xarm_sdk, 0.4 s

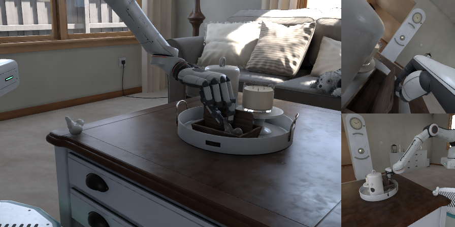R 771 236 86, 33 -33 -88, 64 -61 47, 0, tips 21 53 176, 23 80 178, 9 64 90, -14 60 80, -31 59 73. Camera 575 -824 407, 3 96 -28, 100 -2 1
arm.set_servo_cartesian([770.9, 235.5, 86.0, 152.1, 0.1, 45.9])
arm.set_gripper_position(0)
arm.move_thumb(21.3, 53.0, 176.0)
arm.move_index(22.7, 80.3, 177.8)
arm.move_middle(9.4, 63.9, 89.6)
arm.move_ring(-14.0, 59.9, 79.6)
arm.move_little(-30.9, 59.0, 72.6)

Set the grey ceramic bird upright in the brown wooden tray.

arm.set_servo_cartesian([773.4, 234.0, 73.9, 152.0, -0.1, 46.0])
arm.set_gripper_position(1)
arm.move_thumb(24.2, 74.6, 168.2)
arm.move_index(25.9, 59.5, 169.8)
arm.move_middle(9.3, 63.9, 89.4)
arm.move_ring(-14.1, 60.3, 79.3)
arm.move_little(-30.2, 58.6, 73.1)
